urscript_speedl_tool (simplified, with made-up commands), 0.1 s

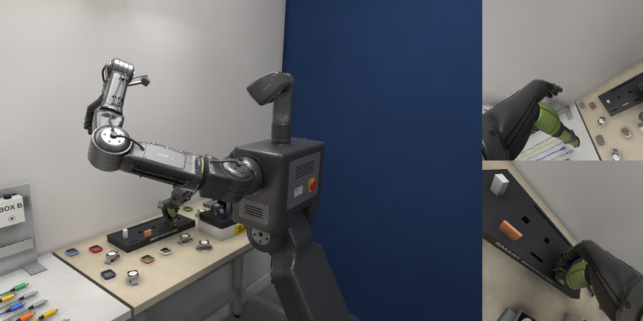R -269 610 1398, 13 97 22, -76 -5 65, 1, tips 14 37 124, 23 53 125, 6 53 125, -10 43 56, -22 42 50. L -423 195 1145, 0 100 0, 80 0 -60, 96, tips 15 12 123, 21 -106 124, 4 -106 125, -13 -107 122, -28 -104 102. Base. Camera 657, 1 23 97, 100 -3 0

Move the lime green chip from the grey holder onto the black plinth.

right: speedl(in_tool([0.000, 0.000, 0.000, 0.00, 0.00, 0.00]), a=5)
right: rq_move(245)
right: set_thumb([-0.006, -0.033, 0.002])
right: set_index([-0.001, 0.024, 0.000])
right: set_middle([0.001, 0.026, 0.000])
right: set_ring([0.000, 0.000, 0.000])
right: set_little([0.000, 0.000, 0.000])
left: speedl(in_tool([0.000, 0.000, 0.000, 0.00, 0.00, 0.00]), a=5)
left: rq_move(0)
left: set_thumb([0.000, 0.000, 0.000])
left: set_index([0.000, 0.000, 0.000])
left: set_middle([0.000, 0.000, 0.000])
left: set_ring([0.000, 0.000, 0.000])
left: set_little([0.000, 0.000, 0.000])
set_base([0.000, 0.000, 0.00])
